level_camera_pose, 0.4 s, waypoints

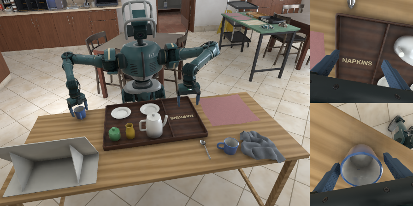R -542 820 1143, 0 100 -1, 66 1 75, 94. L 163 663 973, 0 100 1, -100 0 -7, 93. Base. Camera 863, -2 56 83, 100 4 0
R364705536500600499566501575094 L541666493500600501400500493093 B500500500

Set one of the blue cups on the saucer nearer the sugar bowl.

R364706536500600499566501575094
